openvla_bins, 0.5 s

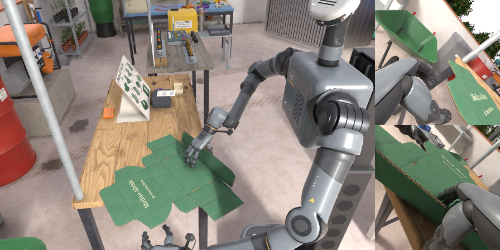R 63 160 1274, 0 85 53, -81 31 -50, 96, tips 17 -13 122, 29 106 123, 6 106 124, -18 107 121. L -117 395 1002, -33 -36 88, 92 -35 20, 57, tips 17 -10 123, 27 -83 124, 6 -83 125, -16 -84 121. Base. Camera 1655, -3 -83 -55

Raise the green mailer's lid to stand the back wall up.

128 128 128 128 128 128 255 128 128 128 128 128 128 128 130 128 128 128 128 94 101 173 131 129 131 152 128 128 128 128 128 128 128 128 128 128 128 128 128 128 128
